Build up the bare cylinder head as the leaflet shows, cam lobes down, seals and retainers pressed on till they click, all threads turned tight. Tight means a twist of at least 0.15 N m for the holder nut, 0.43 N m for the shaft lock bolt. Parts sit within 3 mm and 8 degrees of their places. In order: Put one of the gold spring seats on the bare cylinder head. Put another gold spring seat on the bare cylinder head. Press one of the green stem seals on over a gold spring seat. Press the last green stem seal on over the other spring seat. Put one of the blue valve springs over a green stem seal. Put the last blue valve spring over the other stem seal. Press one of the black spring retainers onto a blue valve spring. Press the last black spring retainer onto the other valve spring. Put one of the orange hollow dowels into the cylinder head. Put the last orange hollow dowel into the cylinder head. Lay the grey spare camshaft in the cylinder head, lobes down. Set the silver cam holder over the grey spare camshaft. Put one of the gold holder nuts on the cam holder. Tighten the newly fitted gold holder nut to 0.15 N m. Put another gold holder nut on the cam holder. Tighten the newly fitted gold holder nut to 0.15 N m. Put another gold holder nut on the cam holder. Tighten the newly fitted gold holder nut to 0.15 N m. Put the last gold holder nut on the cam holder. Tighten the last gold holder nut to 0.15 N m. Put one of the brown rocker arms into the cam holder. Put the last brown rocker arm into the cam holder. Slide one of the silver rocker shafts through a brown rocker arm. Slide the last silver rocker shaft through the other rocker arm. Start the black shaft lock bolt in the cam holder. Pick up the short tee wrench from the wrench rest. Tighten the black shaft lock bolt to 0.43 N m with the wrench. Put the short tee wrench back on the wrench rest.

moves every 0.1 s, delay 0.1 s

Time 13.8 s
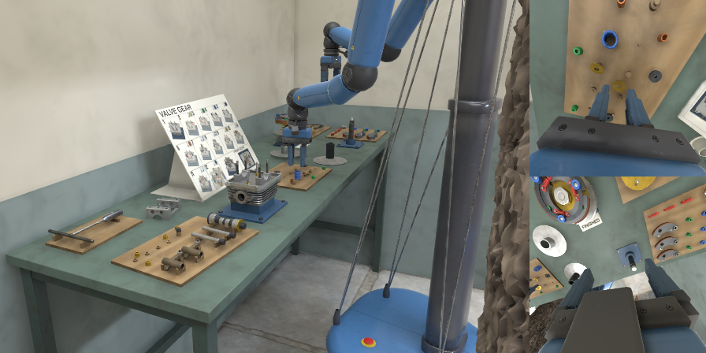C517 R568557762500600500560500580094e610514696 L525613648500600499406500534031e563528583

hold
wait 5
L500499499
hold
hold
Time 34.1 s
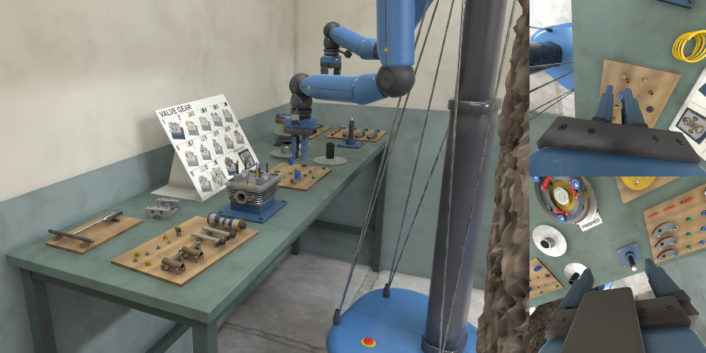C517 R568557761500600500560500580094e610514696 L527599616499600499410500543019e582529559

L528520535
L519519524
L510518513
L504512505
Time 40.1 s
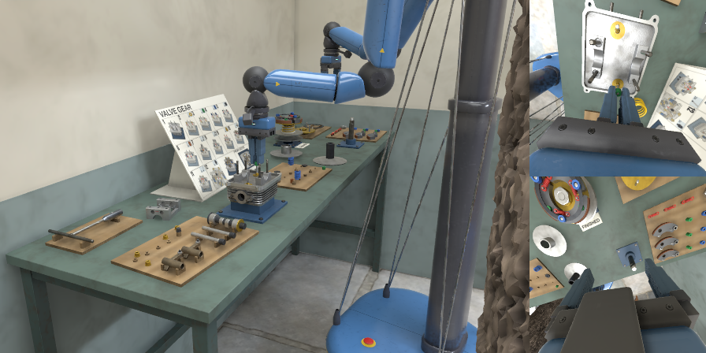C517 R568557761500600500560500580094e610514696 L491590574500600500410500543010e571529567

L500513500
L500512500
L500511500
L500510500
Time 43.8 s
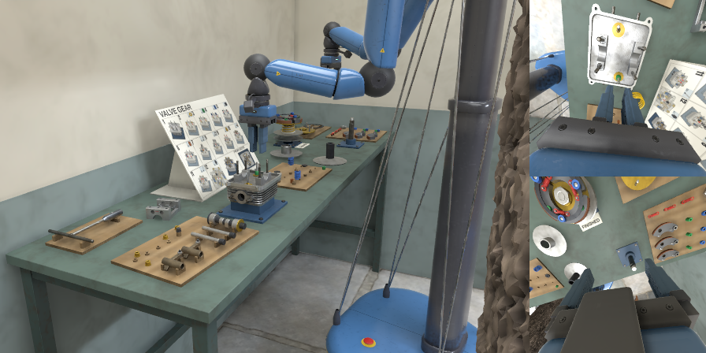C517 R568557761500600500560500580094e610514696 L492581576500600500410500543018e571529567

L518501524
L524505535
L531509544
L535512549
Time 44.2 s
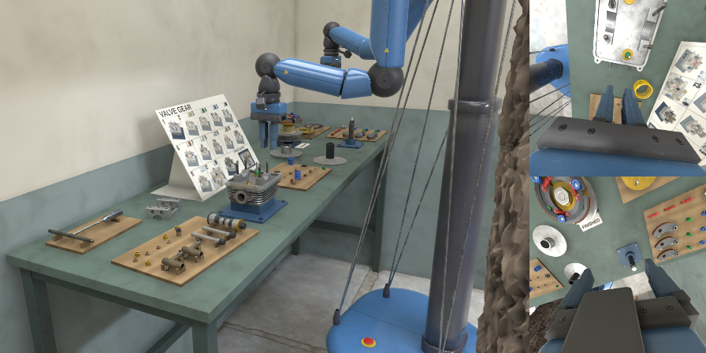C517 R568557761500600500560500580094e610514696 L502582589500600500410500543018e577529566

L536514551
L536516551
L535516551
L535516551
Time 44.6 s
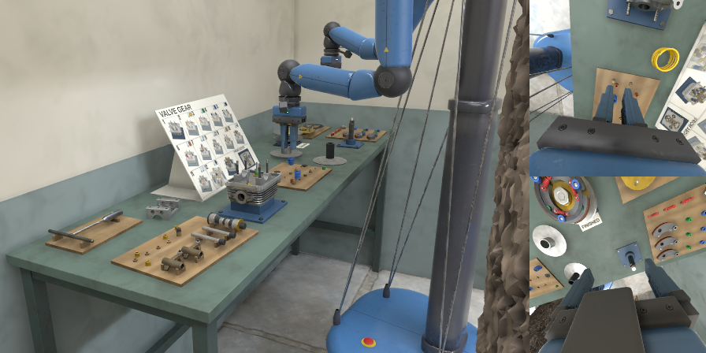C517 R568557761500600500560500580094e610514696 L518588611500600499410500543018e581529562

L535516552
L535517552
L536518551
L535519550
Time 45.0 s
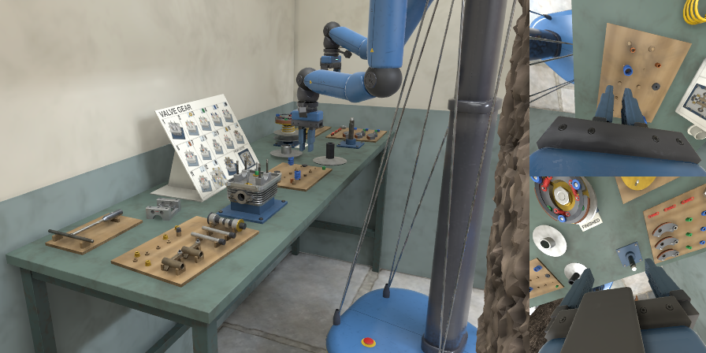C517 R568557761500600500560500580094e610514696 L534596633500600499410500543018e575529564

L533520548
L528521541
L520522531
L512523519
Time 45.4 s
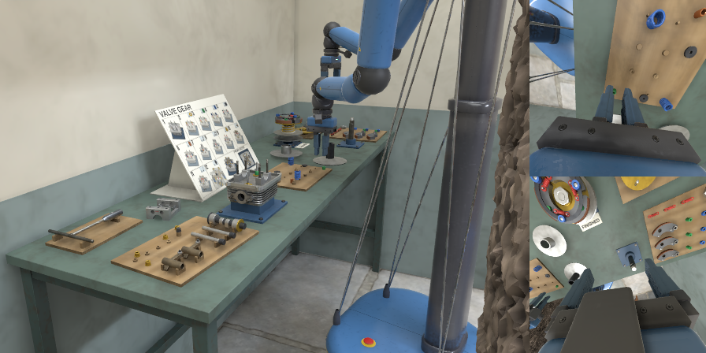C517 R568557762500600500560500580094e610514696 L547605652500600499410500543018e570529576

L506524509
L502519503
L500509500
L500502500
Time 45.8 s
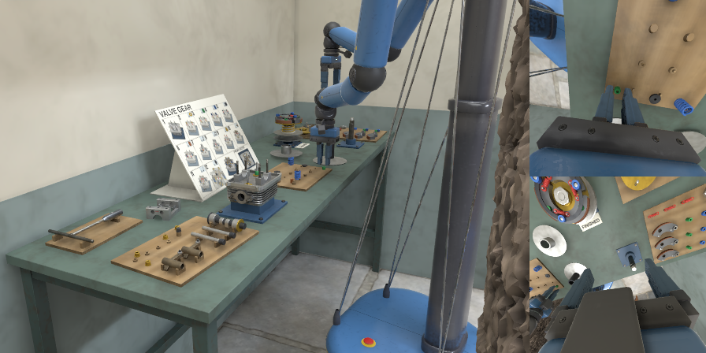C517 R568557762500600500560500580094e610514696 L550614656500600500410500543018e569528583

L500500500
hold
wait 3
L500504500
L500507499
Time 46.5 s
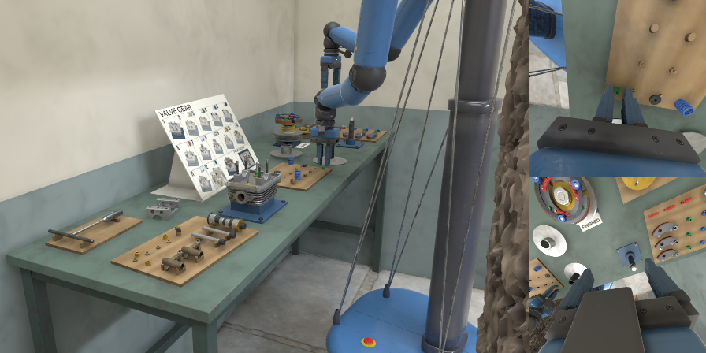C517 R568557762500600500560500580094e610514696 L550614656500600500410500543018e569528583

L500507500
L500504501
L500502500
hold
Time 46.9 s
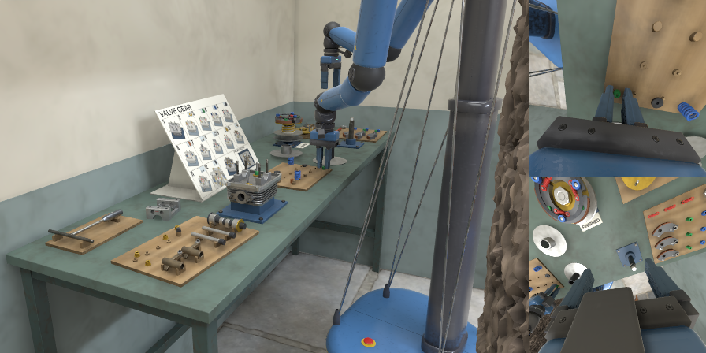C517 R568557762500600500560500580094e610514696 L550617656500600500410500543018e568528584

hold
hold
L500500499500500500481
hold
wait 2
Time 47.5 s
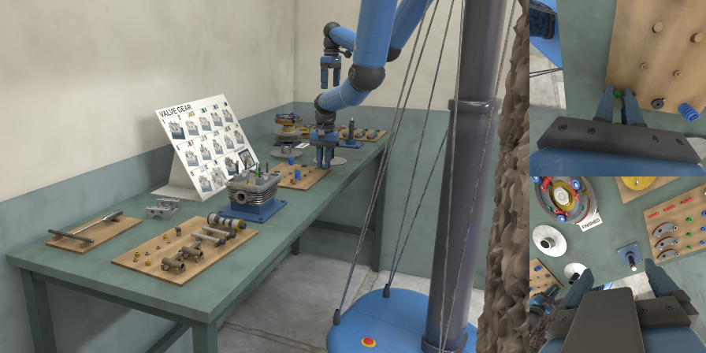C517 R568557761500600500560500580094e610514696 L550617656500600500410500543017e569528584

hold
hold
L501492500
L501479500
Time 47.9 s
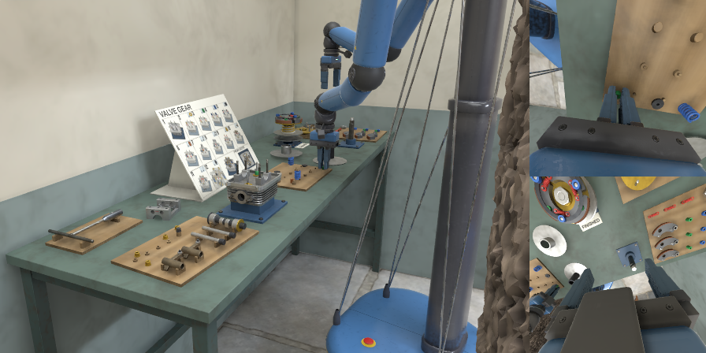C517 R568557762500600500560500580094e610514696 L550617656500600500410500543010e569528584

L499471497
L495470492
L490473483
L483478471
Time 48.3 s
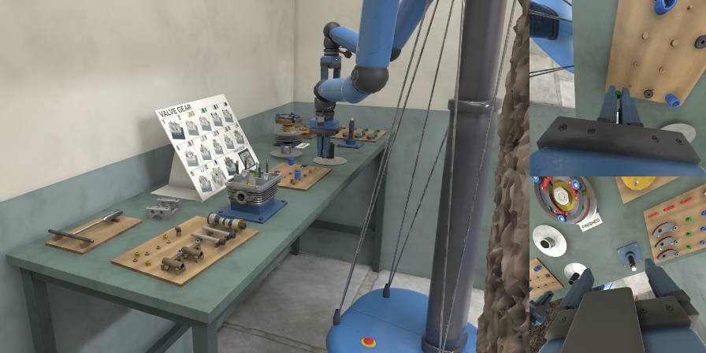C517 R568557762500600500560500580094e610514696 L548604653500600501410500543010e570529579

L477481461
L472480453
L470480449
L469482448
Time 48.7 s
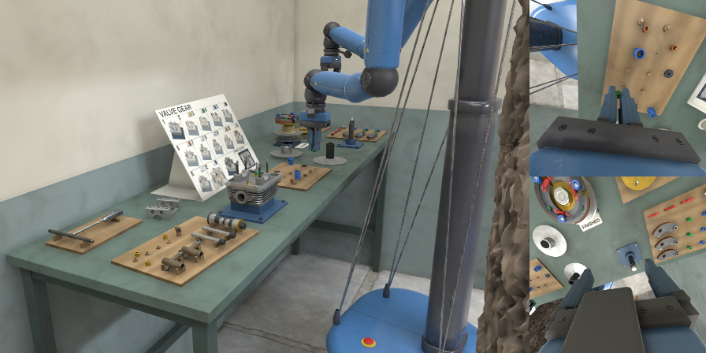C517 R568557761500600500560500580094e610514696 L537595636501600501410500543010e573529566

L469484448
L469485447
L468485447
L468485447
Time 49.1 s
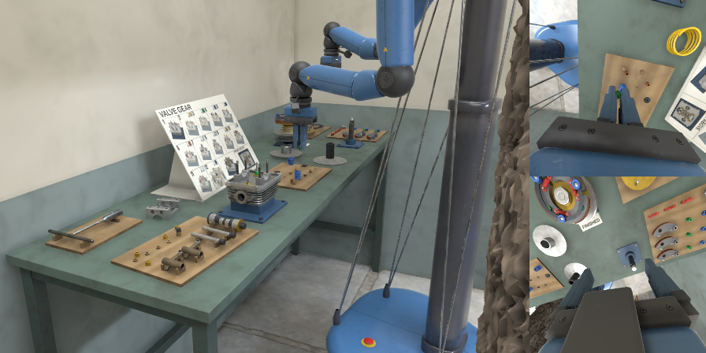C517 R568557761500600500560500580094e610514696 L523588613501600501410500543010e582529559

L469485447
L468485447
L467487446
L468490446
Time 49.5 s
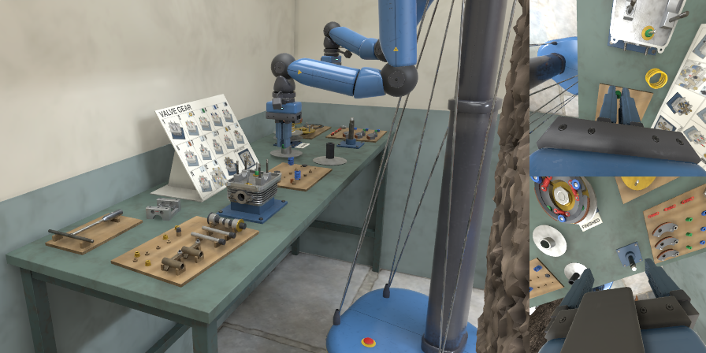C517 R568557761500600500560500580094e610514696 L509581590500600501410500543010e585529563

L468493446
L467497445
L468499446
L471500451
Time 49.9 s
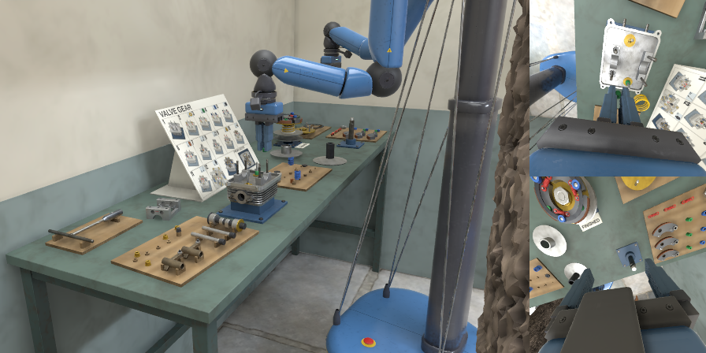C517 R568557762500600500560500580094e610514696 L495579566500600501410500543010e576529567

L476503460
L484507473
L491511485
L496516494
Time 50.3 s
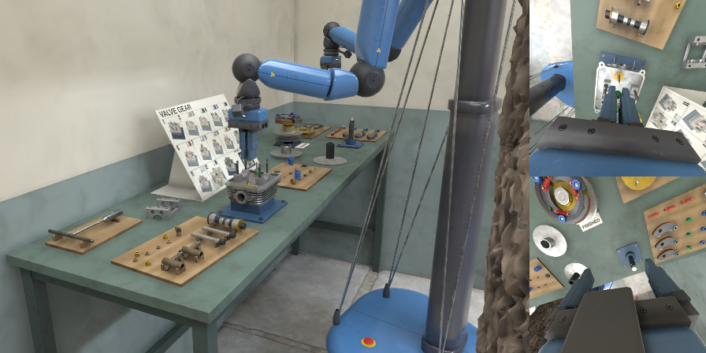C517 R568557761500600500560500580094e610514696 L486581551500600500410500543010e565529566

L500516499
L501509500
hold
hold
